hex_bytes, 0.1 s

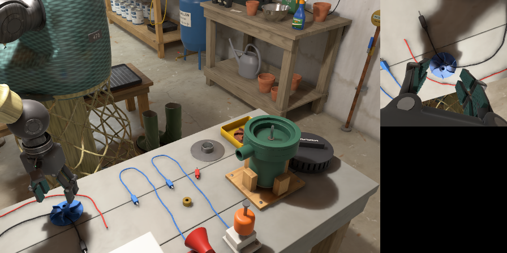R -365 599 565, 1 100 -1, -100 1 8, 69. Camera 688, -1 57 82, 100 3 0

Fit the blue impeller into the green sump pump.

7E57FE8728008008009FE
